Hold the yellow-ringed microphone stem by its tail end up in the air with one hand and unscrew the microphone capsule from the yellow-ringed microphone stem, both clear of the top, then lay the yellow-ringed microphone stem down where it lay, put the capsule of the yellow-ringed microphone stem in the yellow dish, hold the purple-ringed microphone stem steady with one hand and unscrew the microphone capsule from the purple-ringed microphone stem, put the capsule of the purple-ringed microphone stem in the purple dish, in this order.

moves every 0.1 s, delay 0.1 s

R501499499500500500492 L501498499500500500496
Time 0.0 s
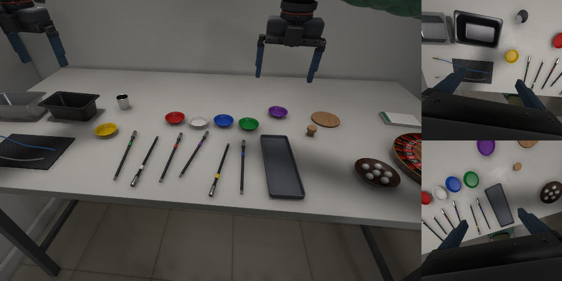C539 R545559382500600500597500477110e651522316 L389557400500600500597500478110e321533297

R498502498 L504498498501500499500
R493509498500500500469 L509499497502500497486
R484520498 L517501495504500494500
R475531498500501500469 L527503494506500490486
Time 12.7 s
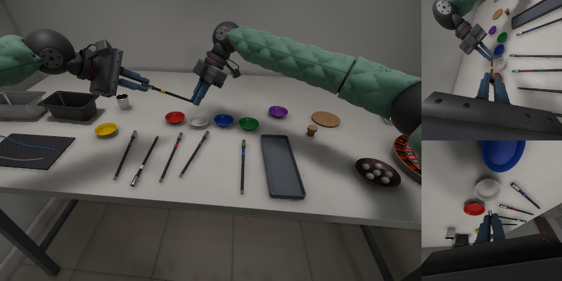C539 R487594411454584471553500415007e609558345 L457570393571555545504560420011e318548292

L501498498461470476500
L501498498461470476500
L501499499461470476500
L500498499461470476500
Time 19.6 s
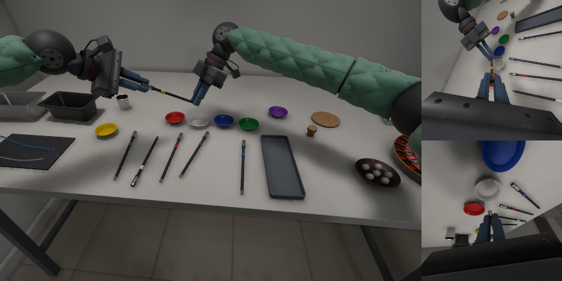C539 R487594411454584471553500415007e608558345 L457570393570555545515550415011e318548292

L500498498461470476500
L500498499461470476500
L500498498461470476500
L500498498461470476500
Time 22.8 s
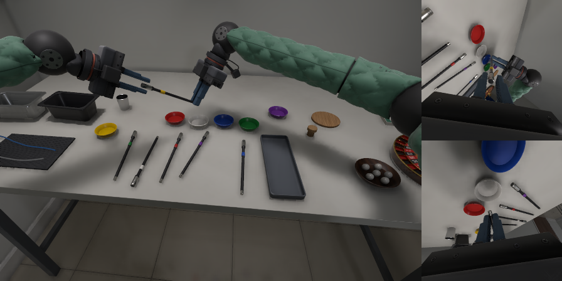C539 R487594411454584471553500415007e609558345 L457570393571555545545416532020e318548292

L501498499540531525500
L501498499539530525500e502494504
L501499499539530524500
L501497499539530524500
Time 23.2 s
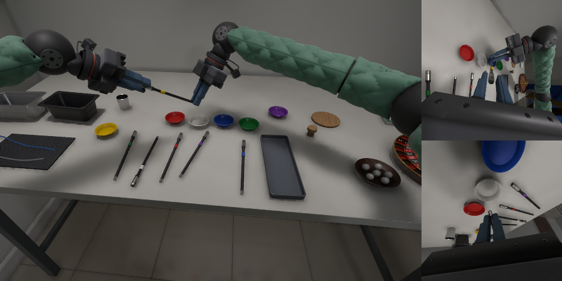C539 R487594411454584471553500415007e609558345 L457570393570555545571442459020e318548292

L500499498539530524500
L501498498540531525500
L501499499540531525500
L501498499540531524500
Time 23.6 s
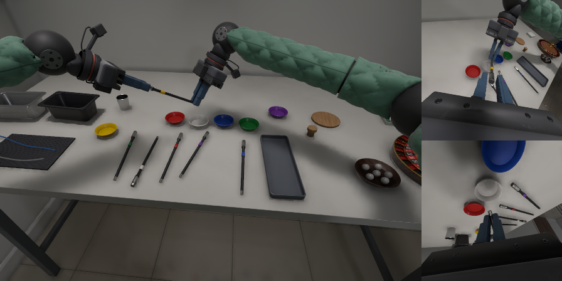C539 R487594411454584471553500415007e609558345 L457570393570555545550506413020e318548292

L501498499539530524500
L501499498539530524500
L501498498539530524500
L500498499539530524500e502497503
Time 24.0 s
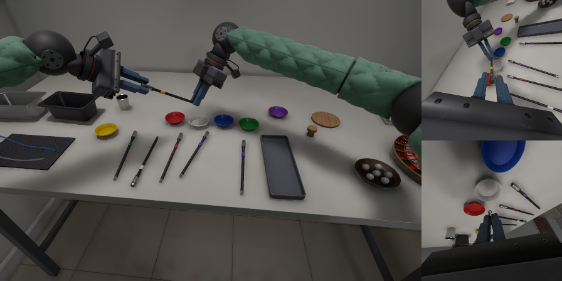C539 R487594411454584471553500415007e609558345 L457570393571555544496566425020e318549292

L501498499540530524500
L501497499539530524500
L501499498539530524500
L501499498540531524500
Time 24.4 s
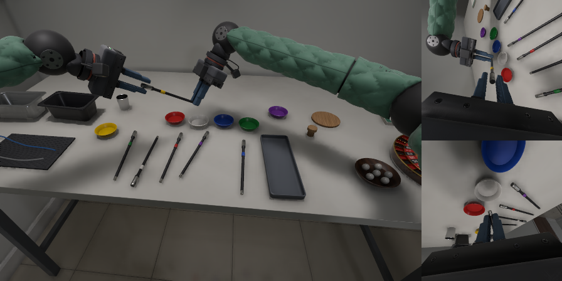C539 R487594411454584471553500415007e609558345 L457570393570555545445582486020e318548292

L501498499536528522480
L501497499522517514500
hold
hold
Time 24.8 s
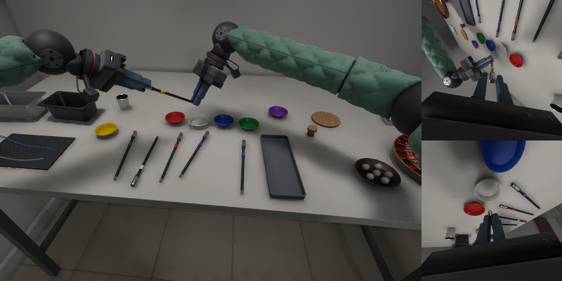C539 R487594411454584471554500416007e609558345 L457570393571555544429560537011e318548292

L500499498497497498500
L500499498483487489500
L500498499468476480500e501496502
L501498499461470477500
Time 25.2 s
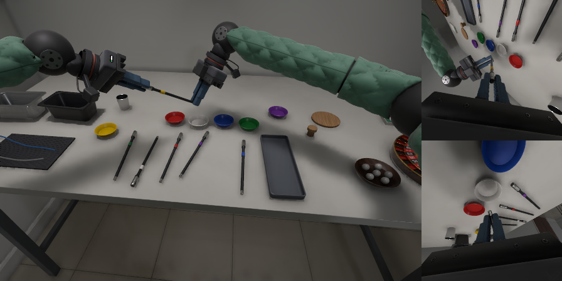C539 R487594411454584471554500416007e608558345 L457570393571555544434573517011e318548292

L501497498461470477500
L501499498461470476500
L500498498461469476500
L500498498460469476500
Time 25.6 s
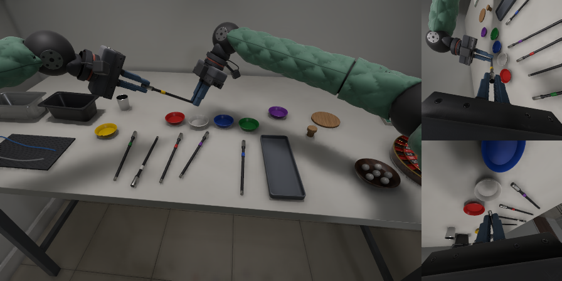C539 R487595411454584471554500416007e608559345 L457570393571555545473579445011e318549292

L500498498461470477500
L501498498461470476500
L501498498460469476500
L500498498460469476500e502495503
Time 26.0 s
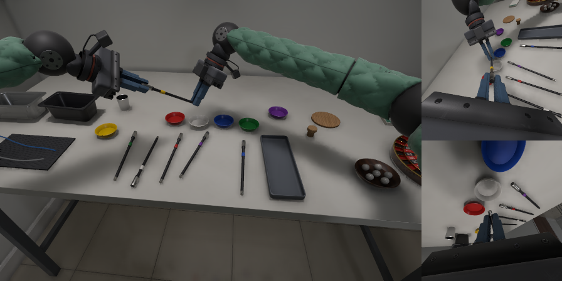C539 R487595411454584471554500416007e609559345 L457570392571555545530534411011e318549292

L500497498460469476500
L500497498461470476500
L500499498460469476500
L500498499461470476500
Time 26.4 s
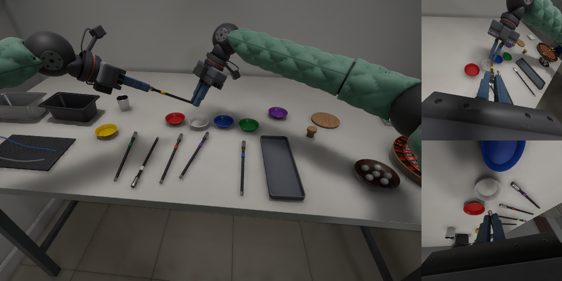C539 R487595411454584471553500415007e608559345 L457571392571555545568466435011e318549292

L500497498460469476500
L500497498460469476500
L500498498461469475500
L499498498461469475500
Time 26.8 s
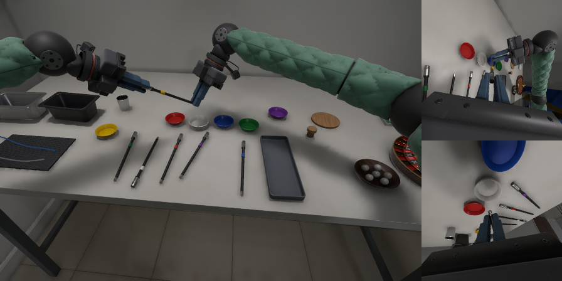C539 R487595411454584471553500415007e608559345 L457571392571555544561421502011e318549292

L499497498461470476500
L500497498460470476500e502496502
L500498498460469476500
L499497498459468476500
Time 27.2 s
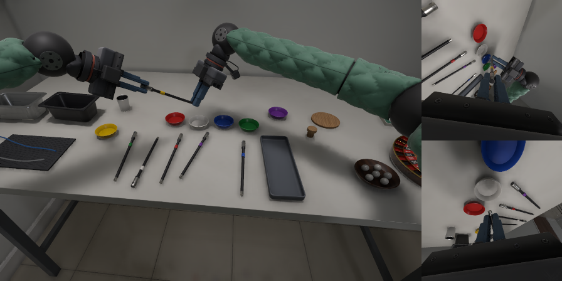C539 R487595411454584471553500415007e609559345 L457570392571555544515427566011e318548291

L499497498462471477500
L499498498478483486500
L499498498492493495500
hold
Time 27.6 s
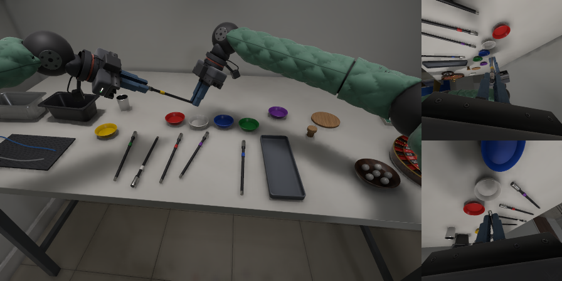C539 R486595411454584471553500415007e608559345 L457570392571555544472464589011e318549291

L500497498
L500497498501500501510
L501497499501501501509
L502497499
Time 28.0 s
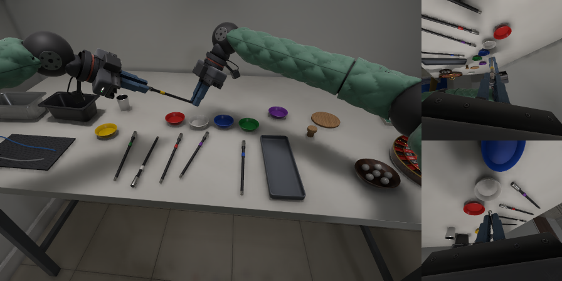C539 R487595411454584471553500415007e609559345 L457570392571555545471464589012e318549291

L502498499500500501500
L501499499503502502500
L501498499517513510500
L501498499532524519500
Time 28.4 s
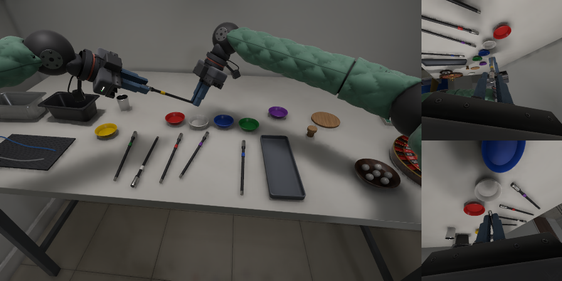C539 R487595411454584471553500415007e609559345 L457570392571555544477459588020e318548292

L501499499538529524500
L501499498540531525500
L501498498540531525500e502496503
L501498499539530524500
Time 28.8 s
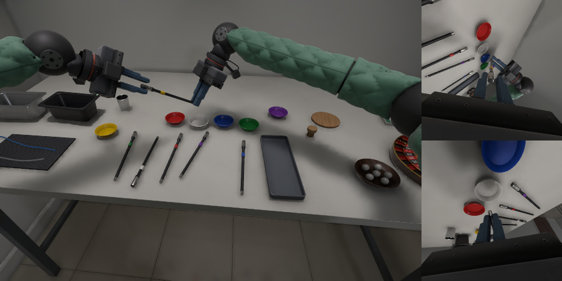C539 R487595411454584471553500415007e609559345 L457570392571555544532419550020e318548292

L501497499539530524500
L501499499539530524500
L501499498540531524500
L500498498539531524500
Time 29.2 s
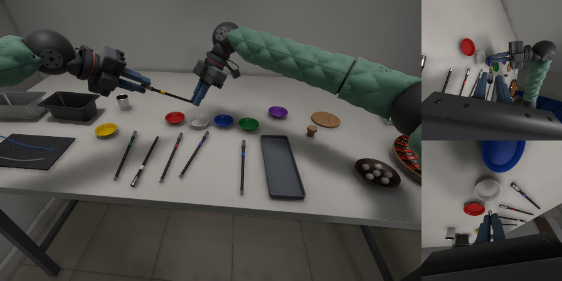C539 R487594411454584471553500415007e608558345 L457570393571555545568430478020e318548292

L500498499539530524500
L501498499539530524500
L501498499539530524500e503495504
L501499499540531525500
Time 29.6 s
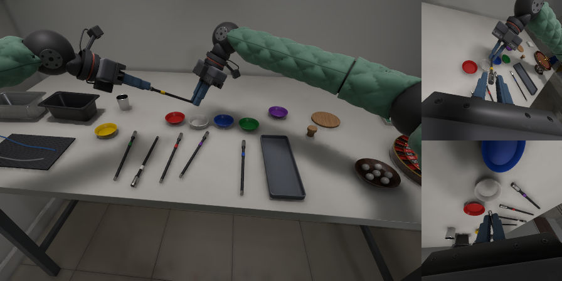C539 R487594411454584471553500415007e609558345 L457570393571555544560487421020e318548292

L501497499540530524500
L501499498540530524500
L501498498539530524500
L501499498540531525500
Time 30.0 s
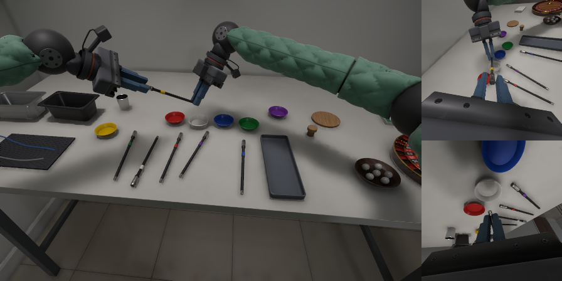C539 R487594411454584471553500415007e609558345 L457570393571555545512552416020e318548292

L501498499540530524500
L501498499539530524500
L501498499540531525500
L501498498539530524500e502496503
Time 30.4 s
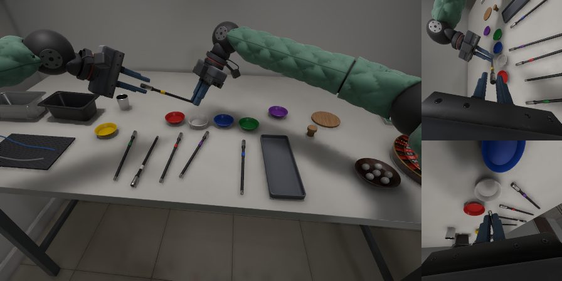C539 R487594411454584471553500415007e609558345 L457570393571555544456583466020e318548292

L501499498539530524500
L501498499537529522480
L501499499522517513500
hold
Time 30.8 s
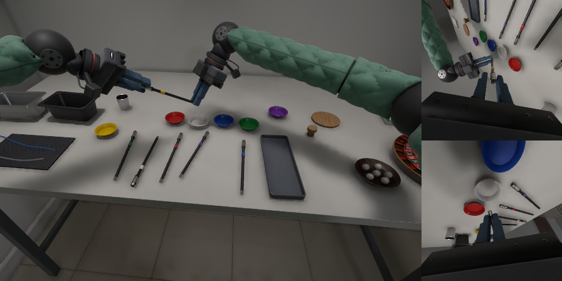C539 R487594411454584471553500415007e608558345 L457570393571555544430564533020e318548292

hold
L500498498497498498500
L500498498483487490500
L500498498469476481500
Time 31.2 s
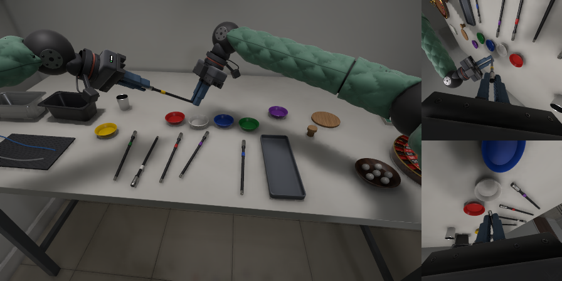C539 R487594411454584471554500416007e608558345 L457570393571555544431566529011e318548292

L501498498463471477500
L501498498461470476500
L501498498460470476500
L500498498461470476500
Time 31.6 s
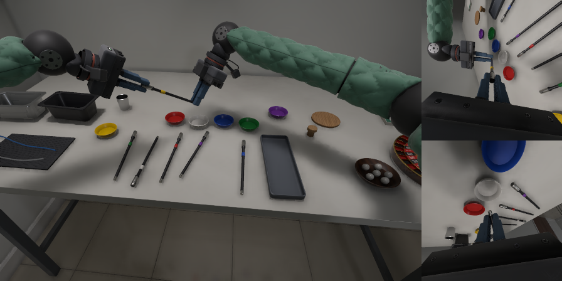C539 R487594411454584471554500416007e609559345 L457570393571555545461583461011e318549292

L500498498460469476500e503494503
L500497498460470476500
L501497498459469475500
L501498498460469476500
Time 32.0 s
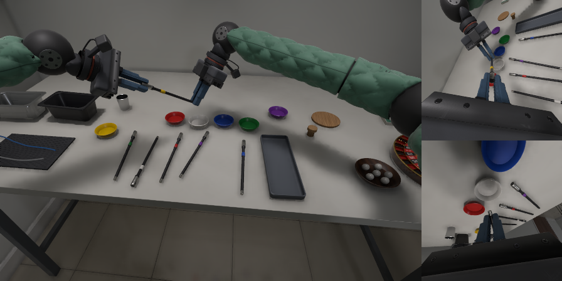C539 R487594411453583471554500416007e609559345 L457570392571555545517548414011e318548292

L500498498461470476500
L500497498461470476500
L500497498460469476500
L500498498461470476500
